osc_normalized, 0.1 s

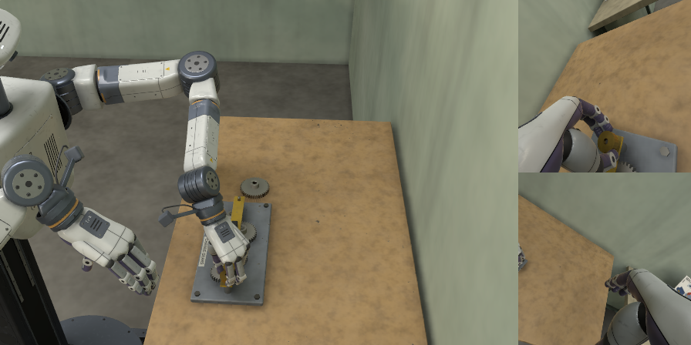R 455 -298 357, 0 0 -100, 100 0 0, 96, tips 15 -12 123, 21 106 124, 4 106 125, -13 107 122, -28 104 102. L 551 -37 72, -1 1 -100, -79 61 1, 24, tips 16 -28 124, 24 -67 125, 5 -67 124, -10 -41 57, -22 -41 52. Camera 840 -865 1105, -19 74 -64, 97 23 -1

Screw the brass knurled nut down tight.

[0.000, 0.000, 0.000, 0.000, 0.000, 0.000, -1.00, 0.000, 0.000, 0.000, 0.000, 0.000, 0.000, 0.000, 0.000, 0.000, 0.000, 0.000, 0.000, 0.000, 0.000, 0.000, -0.003, 0.001, 0.002, 0.001, 0.001, -0.195, 0.80, 0.000, 0.000, 0.000, 0.000, 0.000, 0.000, 0.000, 0.000, 0.000, 0.000, 0.000, 0.000, -0.002, -0.006, -0.007]
